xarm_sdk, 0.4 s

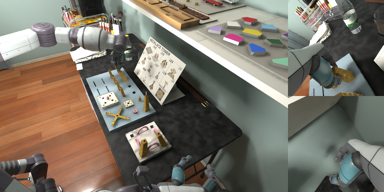R 648 -641 997, 90 31 -30, 32 -95 0, 45, tips 21 26 153, 30 91 154, 6 91 154. L 874 239 813, -16 -6 -98, -14 -99 9, 14, tips 21 -33 153, 23 -81 155, 9 -55 93. Base. Camera 372 -719 1540, 44 57 -70, 78 -63 -2
right.set_servo_cartesian([648.2, -641.0, 996.8, 179.8, -72.3, 18.9])
right.set_gripper_position(320)
right.move_thumb(21.4, 25.8, 153.2)
right.move_index(29.7, 90.8, 154.4)
right.move_middle(5.9, 91.1, 154.4)
left.set_servo_cartesian([874.4, 239.3, 812.7, 174.9, 8.6, -9.0])
left.set_gripper_position(102)
left.move_thumb(21.3, -33.3, 153.3)
left.move_index(23.0, -81.1, 154.8)
left.move_middle(8.7, -54.6, 93.2)
base.move(0.0, 0.0, 0.0)

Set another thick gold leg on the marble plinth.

right.set_servo_cartesian([648.3, -640.9, 996.7, 179.8, -72.3, 18.9])
right.set_gripper_position(319)
right.move_thumb(21.5, 25.5, 153.3)
right.move_index(29.7, 90.9, 154.2)
right.move_middle(5.9, 90.7, 154.4)
left.set_gripper_position(63)
left.move_thumb(21.4, -35.5, 153.2)
left.move_index(23.2, -78.0, 154.9)
left.move_middle(7.9, -54.7, 93.0)
base.move(-0.1, -0.1, 0.0)
